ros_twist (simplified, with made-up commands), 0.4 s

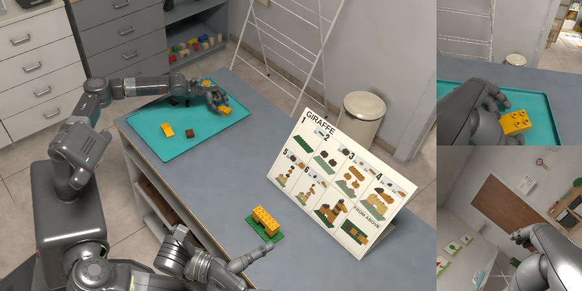R 451 -444 424, 99 -11 6, -11 -99 11, 96, tips 15 -12 123, 21 106 124, 4 106 125, -13 107 122, -28 104 102. L 676 430 32, 42 -54 -73, -79 -61 -1, 29, tips 16 -16 124, 15 -77 125, 6 -44 74, -10 -41 66, -21 -39 59. Base. Camera 220 -716 1174, 24 62 -75, 94 -35 0

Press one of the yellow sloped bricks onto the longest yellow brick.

right_twist: {linear: {x: 0.000, y: 0.000, z: 0.000}, angular: {x: 0.00, y: 0.00, z: 0.00}}
right_gripper: {position: 0.096}
right_thumb: {thumb_x: 0.000, thumb_y: 0.000, thumb_z: 0.000}
right_index: {index_x: 0.000, index_y: 0.000, index_z: 0.000}
right_middle: {middle_x: 0.000, middle_y: 0.000, middle_z: 0.000}
right_ring: {ring_x: 0.000, ring_y: 0.000, ring_z: 0.000}
right_little: {little_x: 0.000, little_y: 0.000, little_z: 0.000}
left_twist: {linear: {x: 0.000, y: 0.000, z: -0.016}, angular: {x: 0.00, y: 0.00, z: 0.00}}
left_gripper: {position: 0.029}
left_thumb: {thumb_x: 0.000, thumb_y: 0.000, thumb_z: 0.000}
left_index: {index_x: 0.000, index_y: 0.000, index_z: 0.000}
left_middle: {middle_x: 0.000, middle_y: 0.000, middle_z: 0.000}
left_ring: {ring_x: 0.000, ring_y: 0.000, ring_z: 0.000}
left_little: {little_x: 0.000, little_y: 0.000, little_z: 0.000}
cmd_vel: {linear: {x: 0.000, y: 0.000}, angular: {z: 0.000}}
